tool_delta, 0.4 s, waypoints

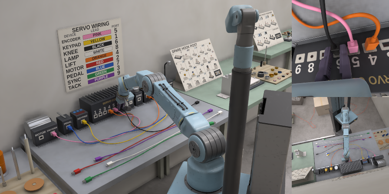R -185 854 1736, -27 91 31, -76 0 -65, 16. Base. Camera 1705, -1 41 91, 100 3 0

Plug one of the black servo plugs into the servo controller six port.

R501501500500500500510 B500499500
